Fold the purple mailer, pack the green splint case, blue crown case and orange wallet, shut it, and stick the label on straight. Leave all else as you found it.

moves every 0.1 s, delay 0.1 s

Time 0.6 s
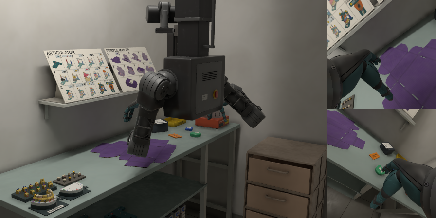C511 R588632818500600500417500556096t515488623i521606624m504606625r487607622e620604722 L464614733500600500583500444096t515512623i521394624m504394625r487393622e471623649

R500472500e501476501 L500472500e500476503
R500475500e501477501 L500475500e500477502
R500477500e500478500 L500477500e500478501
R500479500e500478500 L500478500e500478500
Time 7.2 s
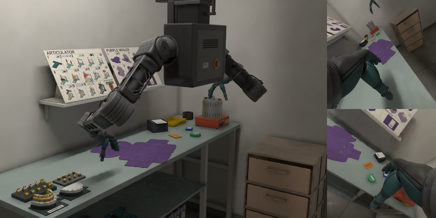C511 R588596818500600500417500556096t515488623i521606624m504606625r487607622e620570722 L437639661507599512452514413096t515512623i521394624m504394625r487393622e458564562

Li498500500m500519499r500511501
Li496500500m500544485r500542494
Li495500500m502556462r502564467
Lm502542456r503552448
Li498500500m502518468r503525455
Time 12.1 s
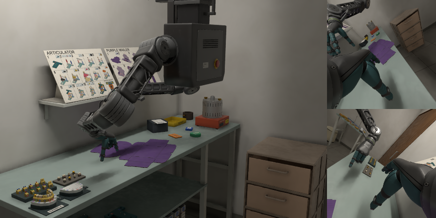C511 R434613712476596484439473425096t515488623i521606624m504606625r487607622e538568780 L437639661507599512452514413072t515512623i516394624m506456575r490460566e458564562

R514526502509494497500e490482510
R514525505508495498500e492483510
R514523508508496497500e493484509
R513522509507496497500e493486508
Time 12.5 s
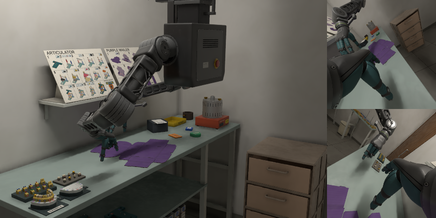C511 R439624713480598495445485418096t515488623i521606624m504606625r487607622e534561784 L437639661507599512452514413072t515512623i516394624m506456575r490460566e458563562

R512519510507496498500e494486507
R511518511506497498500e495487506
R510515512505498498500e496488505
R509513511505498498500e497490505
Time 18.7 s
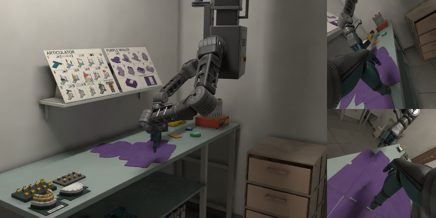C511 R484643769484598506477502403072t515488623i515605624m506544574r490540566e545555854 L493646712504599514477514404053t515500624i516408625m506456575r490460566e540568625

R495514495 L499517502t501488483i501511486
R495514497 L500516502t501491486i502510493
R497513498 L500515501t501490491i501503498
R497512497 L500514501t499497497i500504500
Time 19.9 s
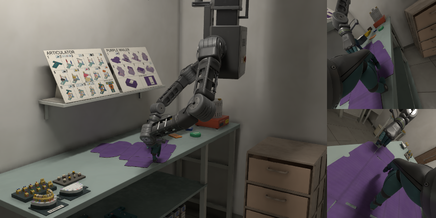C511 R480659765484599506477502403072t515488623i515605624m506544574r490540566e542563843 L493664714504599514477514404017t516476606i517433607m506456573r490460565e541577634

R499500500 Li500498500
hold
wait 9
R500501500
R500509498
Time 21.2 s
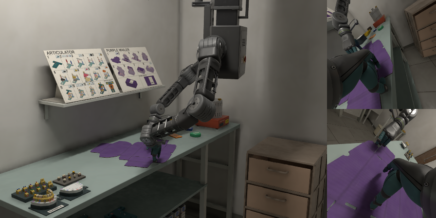C511 R479659765484598506477502403072t515488623i515605624m506544574r490540566e542563842 L493665714504599514477514404020t516478606i517428608m506456574r490460566e541577634

R500517496
R501517496
R500512499
R499508501 L500500501
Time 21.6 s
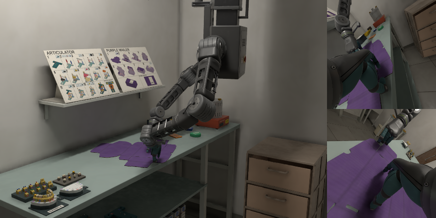C511 R480664764484599506477502403072t515488623i515606624m506544574r490540566e542566839 L493665713504599513477514404020t516478606i517428608m506456574r490460566e541577634

R500509501
R501510500
R501510501
hold
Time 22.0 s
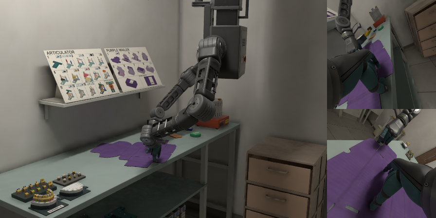C511 R479665764483598504477500403074t515486623i515606623m506544574r490540566e543567839 L493665714504599514477514404020t516478606i517428608m506456574r490460566e541577634

R501510502t500503501i501498501
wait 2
Rt499504502i501498501
L500502500
Rt499505502 L500504500
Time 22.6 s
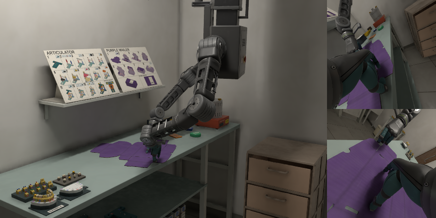C511 R479665764483598504477500403074t515486622i515606623m506544574r490540566e543567838 L493665714504599514477514404020t516478606i517428608m506456574r490460566e541577634

Ri502498501 L500505500
Ri502497501 L499505499
Rt500506502 L499505499
Rt499506502 L500505499
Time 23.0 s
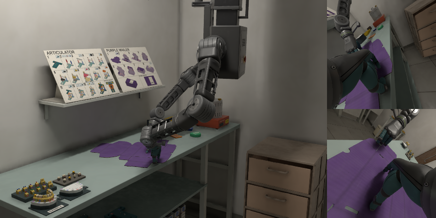C511 R479665764483598504477500403074t516486622i515607623m506544574r490540566e543567838 L493667714504599514477514404020t516478606i517428608m506456574r490460566e541578636

L500504499
L500504499
Rt498507502i501496502 L500505499
Ri501495501 L500500499
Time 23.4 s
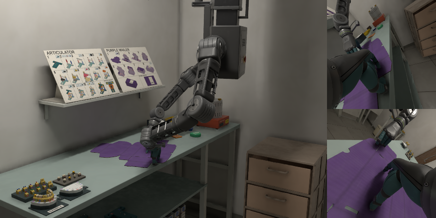C511 R479665764483598504477500403074t516486622i515607623m506544574r490540566e543567838 L492669714504599514477514404020t516477606i517428608m506456574r490460566e541578637

Lt500501501
Rt498508502i501494501
Ri501492502 L501500499
Ri501490503
Rt498509502i501488504
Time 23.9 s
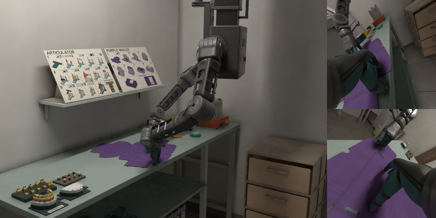C511 R479665764483599504476500403075t515486622i515607622m506544574r490540566e543567838 L492669714504599514477514404020t516478606i517428608m506456574r490460566e540578636

Ri501485505
Rt499510503i502485505 L501500501
Rt499511503i501485504 L502500505
L503500508500500501500
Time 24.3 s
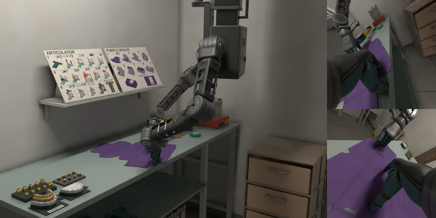C511 R479665763483598503477499403073t514486622i515605624m506544574r490540566e543567838 L493669714504599513477514404021t516478606i517428608m506456574r490460566e541578636

Ri501487503 L503500509t501501501
L502500507
L501500505
Rt501510503 L502501505t500499500
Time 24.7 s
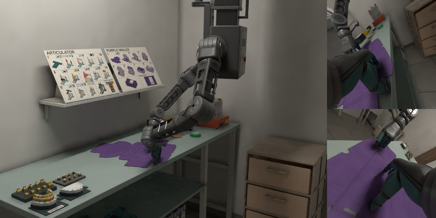C511 R479664763483598503477499403072t514487623i515604624m506544574r490540566e543567838 L493668717503599513476513404022t517479607i517428608m506456574r490460566e541579637

Lt499498499
Rt502510503
Rt502510503
Lt499497499
Lt498496499
L502500503t498496498
Rt503509503 L502499503t498495498
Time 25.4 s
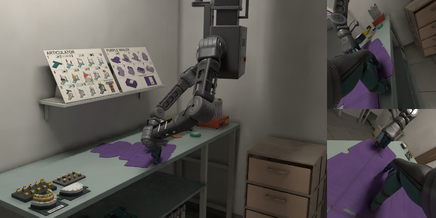C511 R479664763483598503477499403071t514488623i515604624m506544574r490540566e543567838 L493668717502599513476513404023t517480607i517428608m506456574r490460566e541579637

L501496503
L501492504t499495498
L501488505t499494498
Rt503509503 L502485507
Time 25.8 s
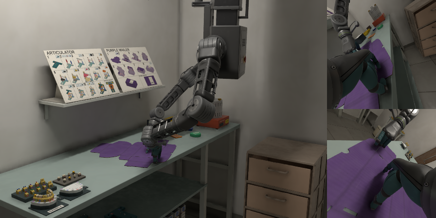C511 R479664763483598503477499403071t514488623i515604624m506544574r490540566e543567838 L493667717503599513476513404022t516480607i517428608m506456574r490460566e541579637

L503482510
L504481514t499494498
Rt504509503 L505482518
L506484523t500493498
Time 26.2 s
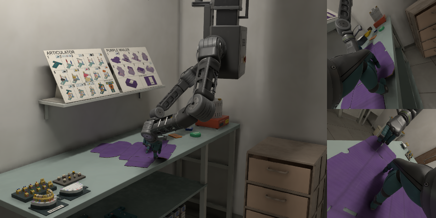C511 R479664763483598503477499403071t514488623i516604624m506544574r490540566e543567838 L494660719502599513477513404022t516479606i517428608m506456574r490460566e540576634

L507488526
L508494529501500499500
L508500529t499496501
L508505528t499500502
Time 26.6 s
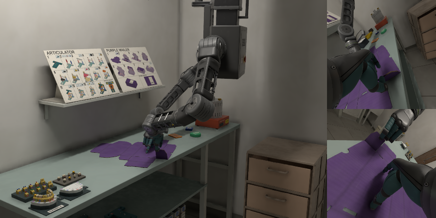C511 R478664763483598503477499403071t515488623i516604624m506544574r490540566e543567838 L495654727502599513477513404016t517473603i517428608m506456574r490460566e539577635

Ri500487503 L507509525t499504503
Ri500487503 L507513523t500506504
Rt503508502 L508515522t500505503
L513519516t500504503
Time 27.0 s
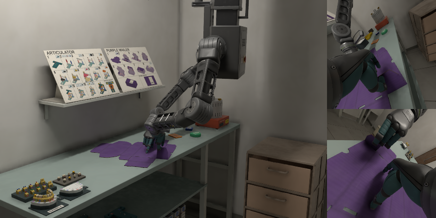C511 R479664763483598503477499403070t515489623i515604624m506544574r490540566e543567838 L498657738503599513477514404017t516474605i517428608m506456574r490460566e539582642

R503512504t504508502 L515521511t500503502
L512518507
Rt504508502 L505513506t501502500
Lt501501500
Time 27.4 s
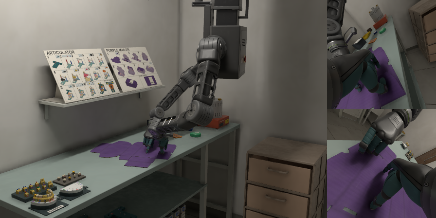C511 R479664763483598503477499403071t515488623i515604624m506544574r490540566e543567838 L503664743503599514477514404021t516478608i517428608m506456574r490460566e541585647

hold
Lt501500499
Rt504508503
Lt501499499
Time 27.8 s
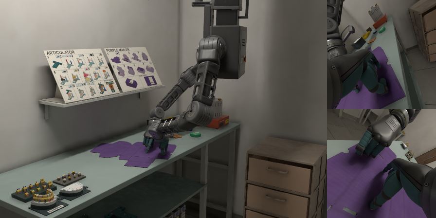C511 R479664763483598503477499403071t515488623i515604624m506544574r490540566e543567838 L503665744503599514477514404022t516479607i517428608m506456574r490460566e541586648

hold
hold
L501501499t500499500
hold
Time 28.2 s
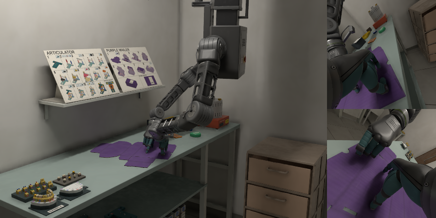C511 R479664763483598503477499403071t515488623i515604624m506544574r490540566e543567838 L503665744503599514477514404021t517478606i517428608m506456574r490460566e541586648

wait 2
Rt504507502
Ri500487503
hold
Lt500498500i500502500
L503495495t500495500i500505500
L505486489
L503482481i500505500
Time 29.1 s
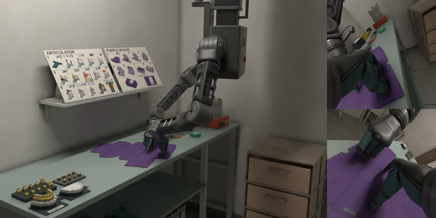C511 R479664763483598503478499403071t515488623i515604624m506544574r490540566e543567838 L503665744503599514477514404018t517476606i517430608m506456574r490460566e541586647

L498483477i501505500
Rt505507502 L495488474t501499500i501505500
L494492473t500503500i501505500
L495497476i501505500
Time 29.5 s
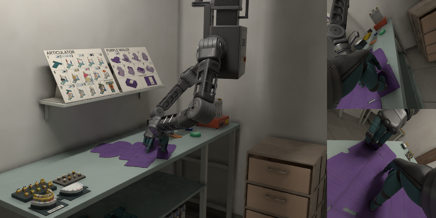C511 R479664763483598503478499403071t515488623i515604624m506544574r490540566e543567838 L503658735503599514477514404011t517473606i518436608m506456574r490460566e542580639

L496501481i500505500
L498502487i500505500
L499502491i500505500
L500501496499500500500i501505500
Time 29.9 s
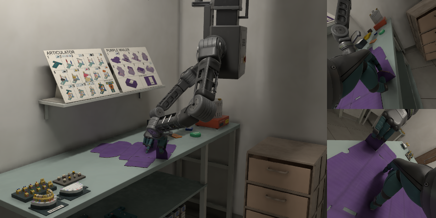C511 R479664763483598503478499403071t515488623i515604624m506544574r490540566e543567838 L501658727503599514477514404011t517476606i518442608m506456574r490460566e542577634

L500501499497500501500i501505500
L501500501497500501500t500498500i500502499
Lt500499500i500501500
L499498500499500499500t501495500i500502500
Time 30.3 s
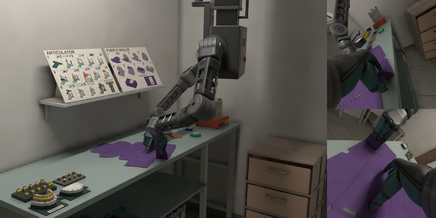C511 R479664763483598503478499403071t515488623i515604624m506544574r490540566e543567838 L500658726502599511477511403008t517475606i519447608m506456574r490460566e541577634

L495496501499500498500
Rt505506502 L488493503499500497500t500495500
L483491505499501496500t500495500
Rt505506501 L478492505499501495500t500495500
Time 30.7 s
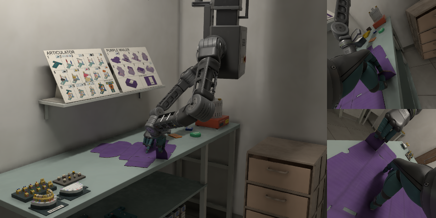C511 R479664763483598503478499403071t515488623i515604624m506544574r490540566e543567838 L498657727504599510477510403002t518470606i519449608m506456574r490460566e539577635

L474494506499501494500t500495500
Ri501488503 L473499506499500493500t500495500
L473502507499500494500t500495500
Rt505505501 L477507505498500494500t500495500
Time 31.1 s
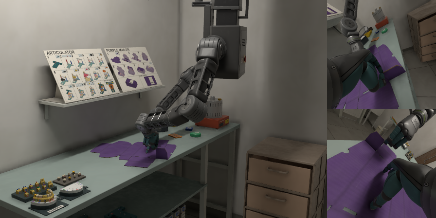C511 R478664763483598503478500403071t515488623i515604624m506544574r490540566e543567838 L489654729512599508477511403000t518464607i519449608m506456574r490460566e531579641

Rt504504501 L479510505498501495500t500495500
L483511504499501495500t500495500
L487511503499500496500t501496497i501505497m500500499r500500499
Ri500487503 L493508501t501492494i502509494m500500497r500500497
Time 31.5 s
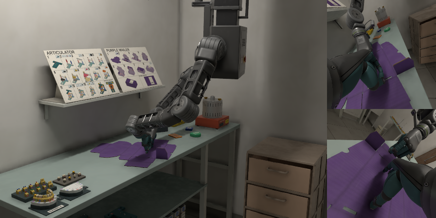C511 R478664763483598504478500403071t516488623i516605624m506544574r490540566e543567838 L480657731520598506476511403000t517460607i519448609m506456574r490460566e524581651

Lt502489492i503512492
L500501499t501491495i502508495m500500497r500500497
Ri500487503 Lt501497498i501503498m500500497r500500497
Lt500499499i500501499m500500497
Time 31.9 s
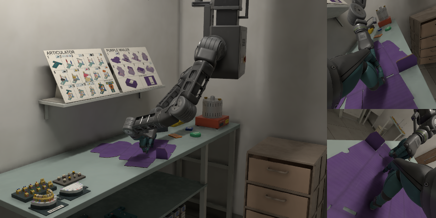C511 R478664763483598504478500403071t515488623i516604624m506544574r490540566e543567838 L478659732522597505477510403000t518460606i519450607m506456571r490460563e522582653

Rt504504501 Lt500500499m500500497r500500497
Li500501499r500499498
Ri500487503 Lt500502500i500497500r500499500
Lt500509501i499488501m500500502r500500503
Rt504504500 Lt499515501i497480500m500501504r500501506
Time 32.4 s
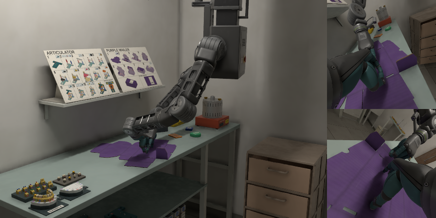C511 R478664763483598503478500403071t515488623i515604624m506544574r490540566e543567838 L478659732522598505477510403000t517461606i519448607m506456568r490459559e522582653

Lt499514499i497481500m500501504
Rt504504500 Lt499511500i498489500m500500505r500500504
Rt506503501i500487503 Lt500505500
Rt505504501 Lr500500501
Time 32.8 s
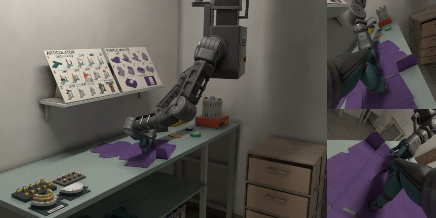C511 R478664763483598503478499403071t515488622i515604624m506544574r490540566e543567838 L478659732522598505477510403019t516476606i517428608m506457572r490460565e522582653

Rt506504501
Rt503504501 L496497500502500504500
L489493499505499510500t500499500i500501500
L479491496506498514500
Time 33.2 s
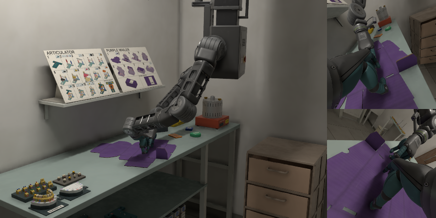C511 R478664763483598504478500403071t516487622i515604624m506544574r490540566e543567838 L478659732521598505477510403022t517479607i516427608m506456575r490460566e522582653

L469494493505498513500e501500498
L461498490503499508500
R503512505 L455503487502500504500
L453507486
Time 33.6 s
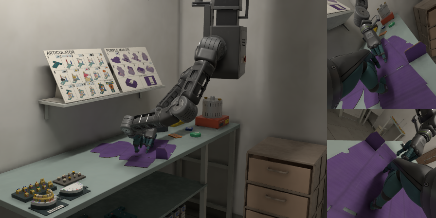C511 R479664763483598504478500403071t515487622i515604624m506544574r490540566e543567838 L465657730504599513477514404020t517478607i517428608m506456575r490460566e522582652

L455511487
L468517491
L482524496
L495522499
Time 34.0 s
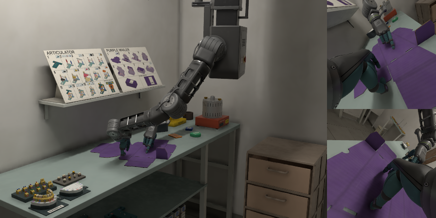C511 R479664763483598504478500403071t516487622i515604624m506544574r490540566e543567838 L448661725503599514476515404020t517478607i517428608m506456575r490460566e511579663

L499512501
L501503499499499500500
hold
Ri501488503
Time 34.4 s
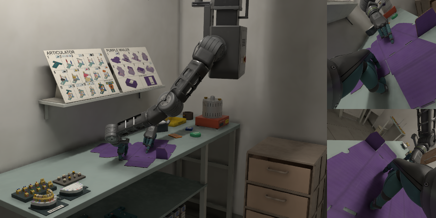C511 R479664763483598504478500403071t515488622i515604624m506544574r490540566e543567838 L446666725503599514476514404020t517478607i517428608m506456575r490460566e508579668

hold
hold
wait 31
L510484501
L523469502
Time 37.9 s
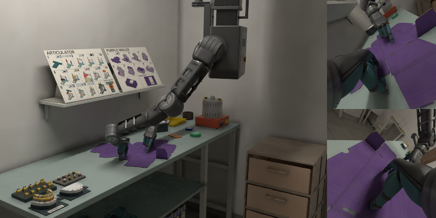C511 R478664763483598504477500403071t515488622i515604624m506544574r490540566e543567838 L446666725503599513477514404020t517478607i517428608m506456575r490460566e508579668

Ri501487503 L539468501
L548478502e535502460
L553485503
L554486503
